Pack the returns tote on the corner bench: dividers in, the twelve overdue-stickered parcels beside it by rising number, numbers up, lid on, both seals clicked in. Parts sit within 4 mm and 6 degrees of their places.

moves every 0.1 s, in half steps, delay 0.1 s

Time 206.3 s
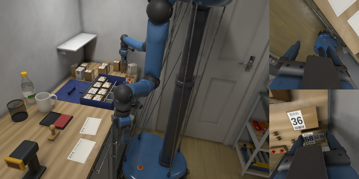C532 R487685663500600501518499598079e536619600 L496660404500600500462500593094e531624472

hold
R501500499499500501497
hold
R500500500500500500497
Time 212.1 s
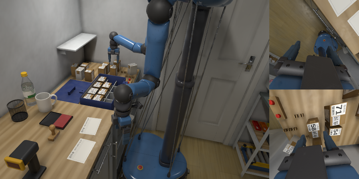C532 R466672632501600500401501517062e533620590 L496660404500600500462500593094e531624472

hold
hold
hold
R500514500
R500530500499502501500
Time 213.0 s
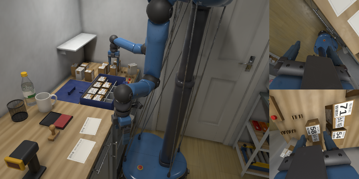C532 R466679632500600499402500518062e533621590 L496660404500600500462500593094e531624472

R500518500
R500514500500500500497
R500510500
R500506500
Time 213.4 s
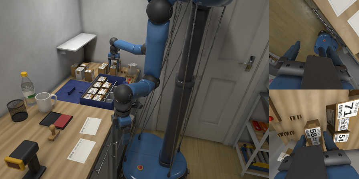C532 R466684632500600500402500518062e534621590 L496660404500600500462500593094e531624472

hold
R500500500500500500497
hold
R500498500500500500497
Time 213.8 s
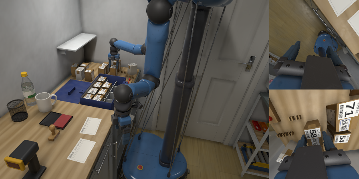C532 R466685632500600500402500518056e533621590 L496660404500600500462500593094e531624472

hold
R500500500500500500497
R500500500
R500500500500500500497
hold
R500496500500500500497
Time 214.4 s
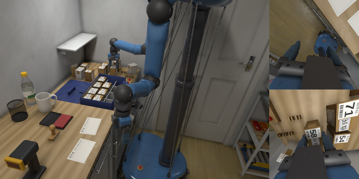C532 R466685632500600500402500518052e533620590 L496660404500600500462500593094e531624472

R500480497
R501458492500500500497
R499434474501500501500
R497418452501502504500
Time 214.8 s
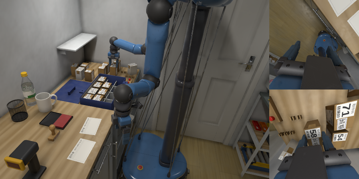C532 R466678631499600500402499518052e535621588 L496660404500600500462500593094e531624472

R499416429500502506500
R498422413500500506500
R497432403500502506500
R496444396498502504500
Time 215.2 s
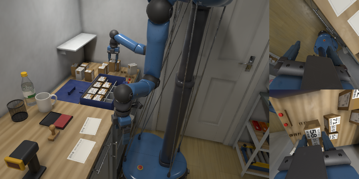C532 R465662617496600501402495519052e538622584 L496660404500600500462500593094e531624472

R495456392497500505500
R495468386498500507500
R496480384498502507500
R498492387
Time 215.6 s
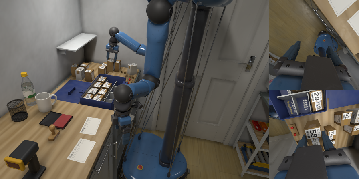C532 R464652590490600500402490520052e544623578 L496660404500600500462500593094e531624472

R500506406497502497500
R501516429496502493500
R503522455498502491500
R503522473499502490500
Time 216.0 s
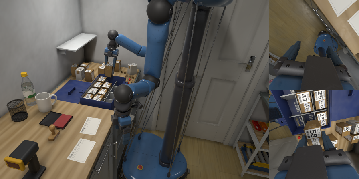C532 R464654572493600499403493521052e543623576 L496660404500600500462500593094e531624472

R504522486499500490500
R503518492501500492500
hold
R501502499
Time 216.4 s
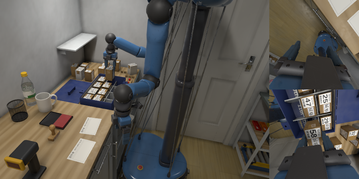C532 R465658569499600500402499522052e542623576 L496660404500600500462500593094e531624472

hold
hold
hold
R503522500
R503548500
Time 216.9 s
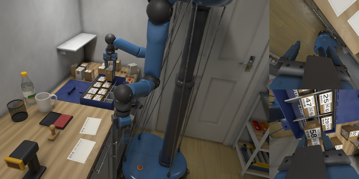C532 R465659569499600500402499522052e542623576 L496660404500600500462500593094e531624472

R503566500500498497500
R500570500
R500566500500500500500
R500556500
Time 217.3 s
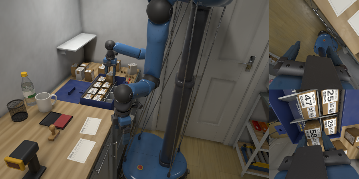C532 R465671569501600500402501521052e544623576 L496660404500600500462500593094e531624472

R501542499
R503530500
R501520501
R500514500500500500506
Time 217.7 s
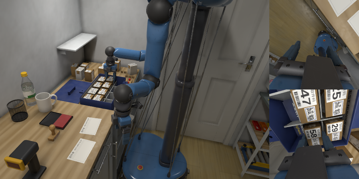C532 R466682569501600500402501521052e545623576 L496660404500600500462500593094e531624472

R500508500
hold
hold
hold
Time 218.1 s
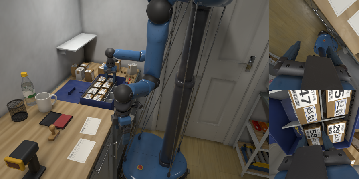C532 R466684569501600500402501521056e545623576 L496660404500600500462500593094e531624472

hold
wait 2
R500480500
R499460501500502503523
R485454510500508506500
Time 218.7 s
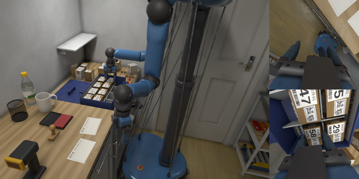C532 R465682569501600500402501521058e545623576 L496660404500600500462500593094e531624472

R469458522501516507500
R440462540499530514500
R416468559497542521500
R402476571496548525500
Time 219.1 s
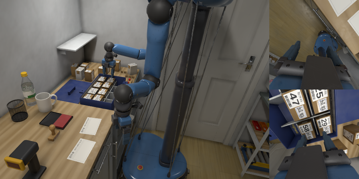C532 R456672576491600500408492538058e539622577 L496660404500600500462500593094e531624472

R398484575495550528500
R396490579494550529500
R395494580491550532500
R395502577485554535500
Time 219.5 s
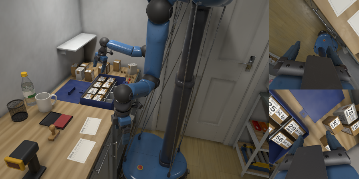C532 R436669590474597502428479566081e530621580 L496660404500600500462500593094e531624472

R395508577479556537500
R396508576475558538500
R399504576472556538500
R405502571471550537500
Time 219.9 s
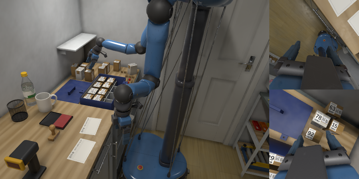C532 R410670609448585504474479594081e516615587 L496660404500600500462500593094e531624472

R414500566471544534500
R430504551476532527500
R445508535485522519500
R462512520491512511500
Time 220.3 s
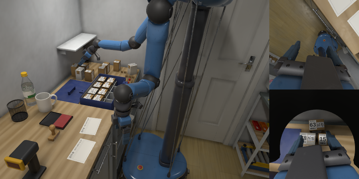C532 R394670621433574506503495600081e507609593 L496660404500600500462500593094e531624472

R474510510494506505500
R487506503
hold
hold
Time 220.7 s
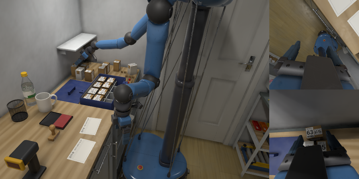C532 R388672625430571507510500600081e500604596 L496660404500600500462500593094e531624472

hold
hold
hold
L500502500
Re506514498 L500508500e500510500
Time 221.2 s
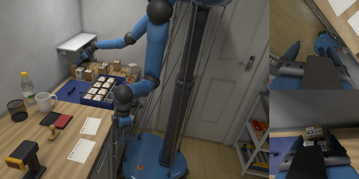C532 R388672625430571507509500600081e500604596 L496660404500600500462500593094e531624472

R500498500e510526496 L500516500e500518500
Re510532496 L500520500e500522500
Re510534496 L500524500e500526500
R500498500e510540496 L500530500e500530500
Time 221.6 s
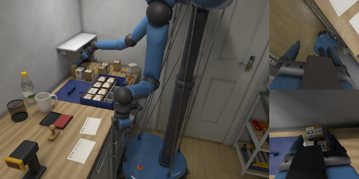C532 R388672625430571507509500600081e502608595 L496663404500600500462500593094e531627472

Re510544496 L500534500e500534500
Re510546496 L500538500e500538500
Re509546498 L500540500e500540500
Re506546498 L500540500e500540500
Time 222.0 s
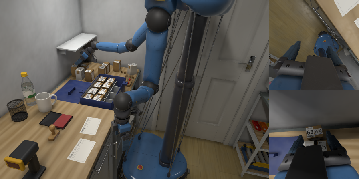C532 R388672625430571507509500600081e504618594 L496671404500600500462500593094e531635472

Re504544499 L501540499e500542500
Re504544499 L501540499e500542500
Re503542500 L500538500e500540500
R500500500e501536499 L500534500e500536500
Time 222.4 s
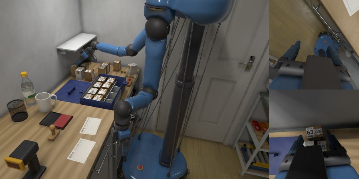C532 R388672625430571507510500600081e505630594 L496681404500600500462500593094e531646472

Re500532500 L500530500e500532500
Re500528500 L500526500e500528500
R500500500e500522500 L500522500e500522500
R500500500e500516500 L500516500e500516500
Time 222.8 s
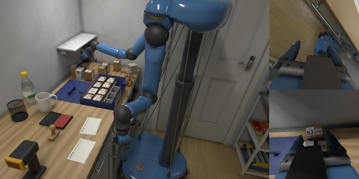C532 R388672624430571507509500600081e505635594 L496687404500600500462500593094e531651472

Re500510500 L500512500e501510501
hold
hold
hold
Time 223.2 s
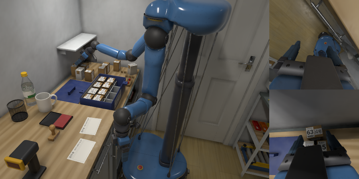C532 R388672624430571507509500600081e505637594 L496690404500600500462500593094e531654472

R493510501
R487518501
R486518499
R489512499500500503500
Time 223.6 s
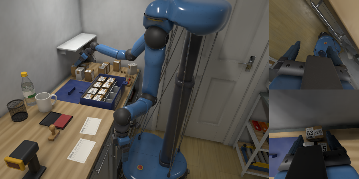C532 R386675625430571507509500600081e503636595 L496690404500600500462500593094e531654472

hold
R500502500
hold
hold
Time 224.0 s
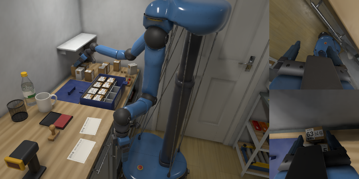C532 R385676624429570507509500600081e502636595 L496690404500600500462500593094e531654472

R491508502
R481516503500502497500
R480518502
R484516500
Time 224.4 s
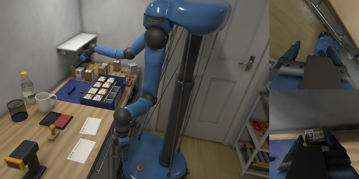C532 R383678625430571507510500599081e500634595 L496690404500600500462500593094e531654472

R489512502
R491508502500500500497
R494506500
R496504501
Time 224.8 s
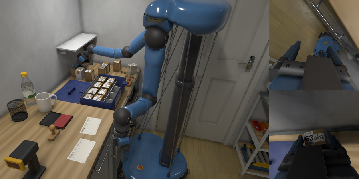C532 R380681625430571507510500599081e496631596 L496690404500600500462500593094e531654472

hold
R500500500500500500497
hold
R501500499500500500497
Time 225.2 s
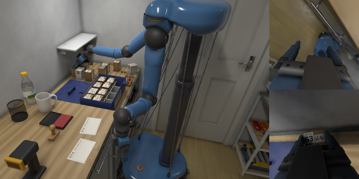C532 R380682625430571507510500599075e496630596 L496690404500600500462500593094e531654472

hold
R500500500500500500497
hold
R500498500500500500497
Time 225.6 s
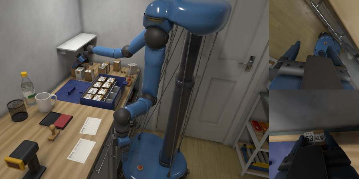C532 R380682625430571507510500599070e496630596 L496690404500600500462500593094e531654472

hold
R500496500500500503497
R499478499501502507500
R499456496501504513497
R501438486503506527500
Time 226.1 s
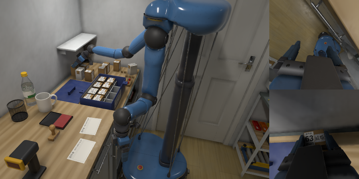C532 R379679625428569508511500599070e497631596 L496690404500600500462500593094e531654472

R507430475503510540500
R522424462504510544500
R534424451506506543500
R544434445505504530497
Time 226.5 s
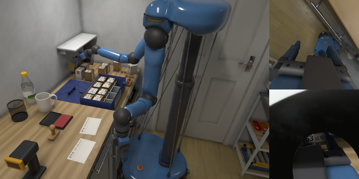C532 R383663619412546515517501598070e509641590 L496690404500600500462500593094e531654472

R549444443505502512500
R551462436503498495500
R555480427501496480500
R559498419499494472500
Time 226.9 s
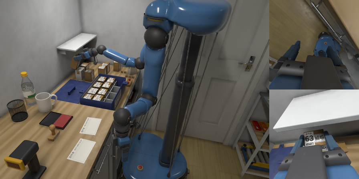C532 R395653603411543516517499599070e524648582 L496690404500600500462500593094e531654472

R560510414496494469500
R556524421495494473500
R548540431493496477500
R545562439496496477500
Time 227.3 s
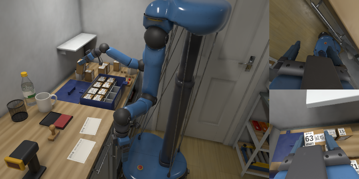C532 R406656588420559511513499599070e527650578 L496690404500600500462500593094e531654472

R543576443497494479500
R535570458497496484500
R523554474499498490500
R512538487499498496500
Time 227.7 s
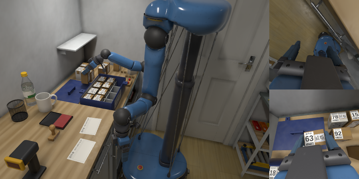C532 R414671577429569508511500599070e533651576 L496690404500600500462500593094e531654472

R505526493499498499500
R501512499
hold
hold
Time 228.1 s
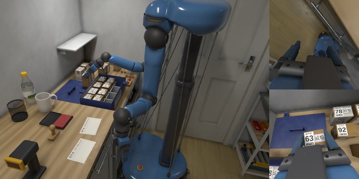C532 R415676576429571507510500600070e535652576 L496690404500600500462500593094e531654472

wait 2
R503506500
R503514500501500499500
R503514500
R500510500500500500509
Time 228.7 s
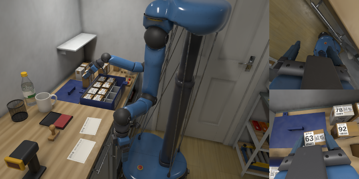C532 R416678576430571507510499600070e535652576 L496690404500600500462500593094e531654472

hold
hold
hold
hold
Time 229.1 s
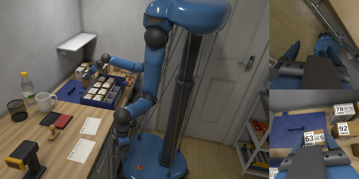C532 R416679576430571507510500600079e535652576 L496690404500600500462500593094e531654472

hold
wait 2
R501482499
R501462499499502499484
R501454501488508495500
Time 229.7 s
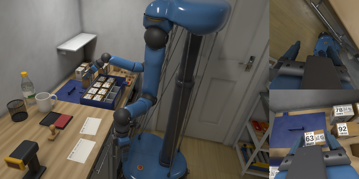C532 R416675576430571507510500599079e535651576 L496690404500600500462500593094e531654472

R500456503475516490500
R501464507460528482500
R502476509449538473500
R502486509445544468500
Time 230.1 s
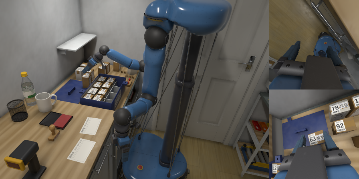C532 R416667577441580499532525592063e525649577 L496690404500600500462500593094e531654472

R504490507445548466500
R505492506446554460500
R507494507446560454500
R507494507449564449500
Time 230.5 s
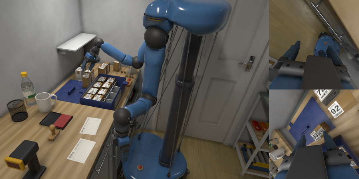C532 R417665578460590485568541561063e516645580 L496690404500600500462500593094e531654472

R507494507452566446500
R505496506459562445500
R504498504468556448500
R503502503477544459500
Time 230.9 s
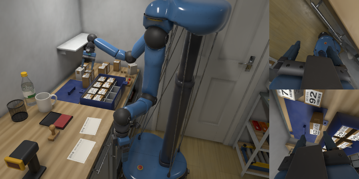C532 R418665580489593465599514504063e500635587 L496690404500600500462500593094e531654472

R501510501488530471500
R500514497494514484500
R499514496
hold
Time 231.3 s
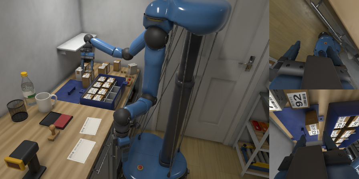C532 R418667580497591459599499490063e497632588 L496690404500600500462500593094e531654472

hold
R500500500
hold
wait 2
R499512493
